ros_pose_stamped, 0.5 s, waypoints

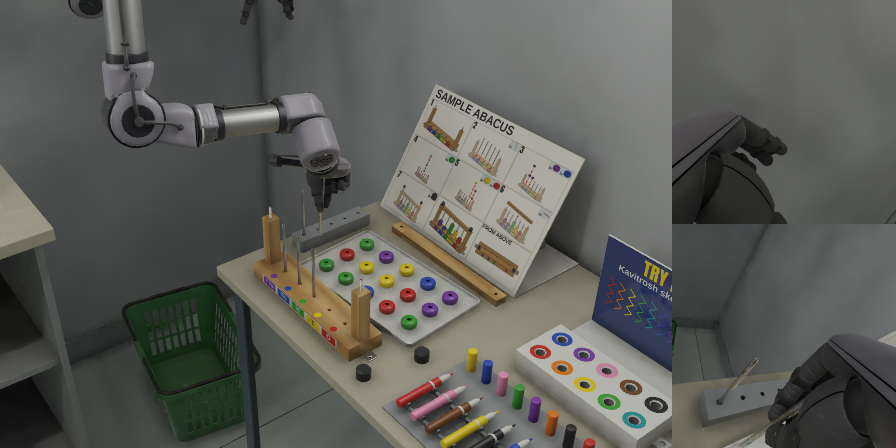R 349 -259 142, 1 2 -100, 51 86 2, 0, tips 16 39 124, 21 56 125, 5 47 119, -11 40 67, -27 37 59. L 425 337 315, 0 0 -100, -100 0 0, 96, tips 15 12 123, 26 -105 124, 5 -106 125, -16 -106 122, -40 -102 103. Base. Camera -143 -1648 1073, 29 78 -55, 93 -35 0
right_pose: {position: {x: 0.3486, y: -0.2593, z: 0.1421}, orientation: {x: 0.267, y: 0.964, z: 0.009, w: 0.002}}
right_gripper: {position: 0.0000}
right_thumb: {thumb_x: 0.0156, thumb_y: 0.0395, thumb_z: 0.1242}
right_index: {index_x: 0.0212, index_y: 0.0557, index_z: 0.1250}
right_middle: {middle_x: 0.0050, middle_y: 0.0472, middle_z: 0.1188}
right_ring: {ring_x: -0.0113, ring_y: 0.0399, ring_z: 0.0665}
right_little: {little_x: -0.0270, little_y: 0.0372, little_z: 0.0592}
left_pose: {position: {x: 0.4252, y: 0.3372, z: 0.3149}, orientation: {x: 0.707, y: -0.707, z: 0.001, w: 0.001}}
left_gripper: {position: 0.0960}
left_thumb: {thumb_x: 0.0150, thumb_y: 0.0120, thumb_z: 0.1231}
left_index: {index_x: 0.0259, index_y: -0.1054, index_z: 0.1244}
left_middle: {middle_x: 0.0050, middle_y: -0.1062, middle_z: 0.1253}
left_ring: {ring_x: -0.0161, ring_y: -0.1063, ring_z: 0.1217}
left_little: {little_x: -0.0397, little_y: -0.1020, little_z: 0.1032}
base: {forward: 0.0000, left: 0.0000, turn_left: 0.000}

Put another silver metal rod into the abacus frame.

right_pose: {position: {x: 0.2977, y: -0.4522, z: 0.1357}, orientation: {x: 0.295, y: 0.955, z: 0.009, w: 0.003}}
right_thumb: {thumb_x: 0.0166, thumb_y: 0.0443, thumb_z: 0.1231}
right_index: {index_x: 0.0212, index_y: 0.0510, index_z: 0.1232}
right_middle: {middle_x: 0.0050, middle_y: 0.0468, middle_z: 0.1190}
right_ring: {ring_x: -0.0113, ring_y: 0.0400, ring_z: 0.0668}
right_little: {little_x: -0.0271, little_y: 0.0375, little_z: 0.0586}
left_pose: {position: {x: 0.4253, y: 0.3375, z: 0.3151}, orientation: {x: 0.707, y: -0.707, z: 0.000, w: 0.000}}
base: {forward: 0.0000, left: 0.0001, turn_left: 0.000}
